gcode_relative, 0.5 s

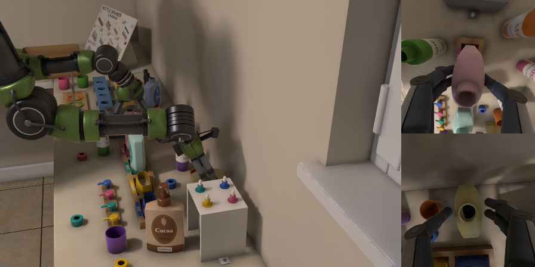R 612 -214 103, 41 -1 -91, 1 -100 1, 59, tips 0 -39 146, 12 38 147, -12 38 147. L 453 140 121, -3 -1 -100, 100 -1 -3, 39, tips 0 28 145, 12 -28 147, -12 -28 146. Base. Camera 281 -1305 812, 25 86 -45, 96 -27 0

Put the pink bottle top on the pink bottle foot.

T1 G91 G1 X-0.1 Y-0.3 Z-11.0 A0.0 B0.2 C0.1 S59.8
T2 G91 G1 X0.0 Y-0.3 Z-6.9 A0.0 B0.0 C0.0 S24.0
